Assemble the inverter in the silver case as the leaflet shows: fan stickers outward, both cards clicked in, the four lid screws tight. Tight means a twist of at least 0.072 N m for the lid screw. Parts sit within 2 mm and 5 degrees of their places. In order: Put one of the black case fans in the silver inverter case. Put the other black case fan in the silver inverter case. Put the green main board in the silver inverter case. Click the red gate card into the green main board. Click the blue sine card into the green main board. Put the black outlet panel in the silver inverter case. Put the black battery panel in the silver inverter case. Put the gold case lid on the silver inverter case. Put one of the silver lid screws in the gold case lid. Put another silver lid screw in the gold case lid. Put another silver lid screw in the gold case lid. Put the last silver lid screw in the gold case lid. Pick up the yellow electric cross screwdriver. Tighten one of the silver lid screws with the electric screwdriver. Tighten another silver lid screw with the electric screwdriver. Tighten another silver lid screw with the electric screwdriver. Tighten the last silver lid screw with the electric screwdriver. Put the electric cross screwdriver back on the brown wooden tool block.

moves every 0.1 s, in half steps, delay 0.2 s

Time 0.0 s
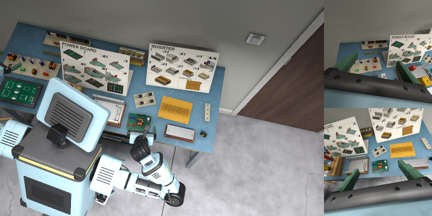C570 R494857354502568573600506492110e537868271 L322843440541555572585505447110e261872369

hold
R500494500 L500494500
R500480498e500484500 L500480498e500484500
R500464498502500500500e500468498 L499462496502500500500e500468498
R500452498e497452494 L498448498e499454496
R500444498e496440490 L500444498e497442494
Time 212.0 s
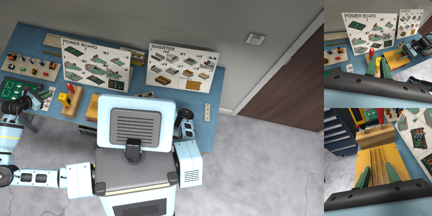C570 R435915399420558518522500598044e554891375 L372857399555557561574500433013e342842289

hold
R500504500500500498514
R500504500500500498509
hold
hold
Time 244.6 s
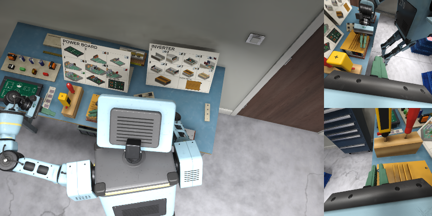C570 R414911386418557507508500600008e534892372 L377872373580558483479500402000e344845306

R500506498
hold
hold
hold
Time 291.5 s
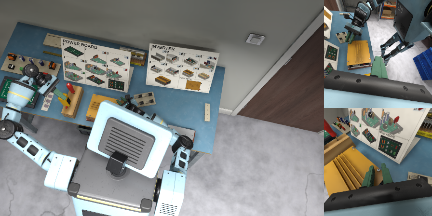C570 R457915413447557562576500565021e551891336 L391865394568561458448500415003e336843342

R538452487500494500500 L491514510515488528540
R566456481500492500500 L493514509515488528540
R589468475500490500500e593468474 L493516509515488528500
R599474471500488500500e600464465 L491514510513488528500
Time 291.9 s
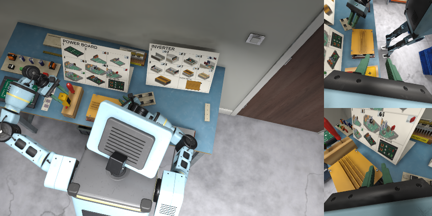C570 R466905410445557561574500567021e560887336 L389869396556578472456500410061e335842339

R600472469500488500500e596462457 L491512510513488528500
R600474469500488500500 L491514510511488529500
R599474471500486500500 L489512508511488529500
R599474471498486500500 L489512508511488531500
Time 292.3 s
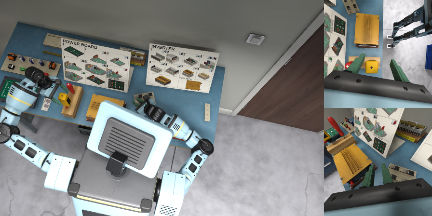C570 R488899404440557556568500573021e581879326 L387872398540590484464500407072e334840338

R600472469498488500500 L490512510511488531500
R602472469500488500500 L491512510509488531500
R600474469500486500500 L489510508507488529500
R601472471500486500500 L489510508509488529500
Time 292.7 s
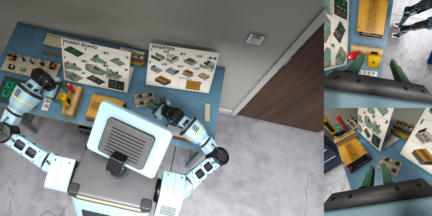C570 R512893396435557549560500580021e597871313 L385874400516599495474500403072e335840339

R601474471500488500500 L489508506509490529500
R600474469500488500500 L493504505505494517500
R600474469498488500500e529470444 L498502502501498506500
R598472469500488500500
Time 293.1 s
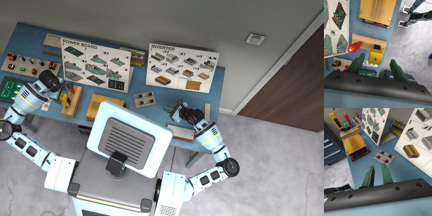C570 R535887390431557543553500585021e606865299 L383876401500600500481500402072e336839342

R601472471500488500500
R600474469500488500500
R600474469500488500500
R599474471498488500500
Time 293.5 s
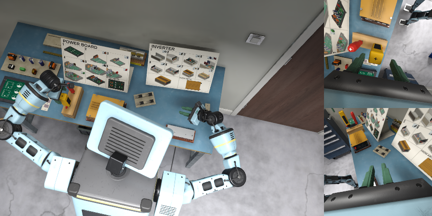C570 R554881384428557538546500589021e610860288 L383876401500600500480500402072e336840342

R599474471498488500500
R599474471500488500500
R593476472500488500500
R575482477500490498500
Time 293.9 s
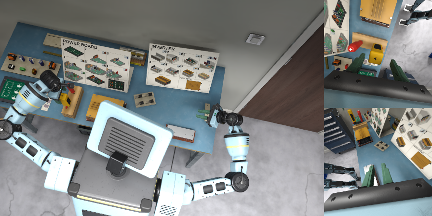C570 R576875378424557532538500592021e611856285 L383876401500600500480500402072e336840342

R556486484500492498500
R529494493
R508500499498500500500
hold
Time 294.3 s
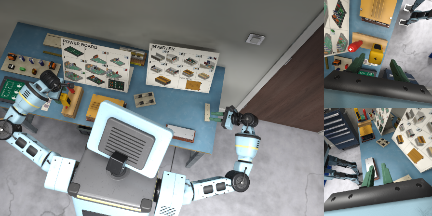C570 R589872374423557528533499594021e611855286 L383876401500600500480500402072e336840342

hold
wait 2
L497524505
L496550511
L495566509e497508496
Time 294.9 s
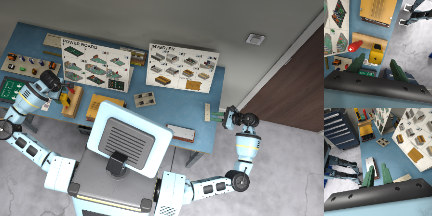C570 R589872374423557527533500594021e611855286 L383876401500600500480500402072e336840342

L498568502
L500554500500500500500
L500542498
L502528500
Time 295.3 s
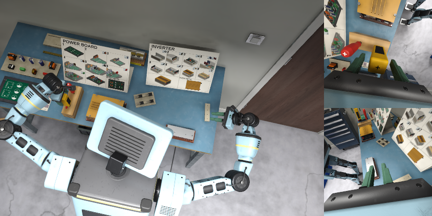C570 R589872374423557527533500594021e611855286 L382890403500600500480500402072e336842341

L500520500
L500510500
hold
hold
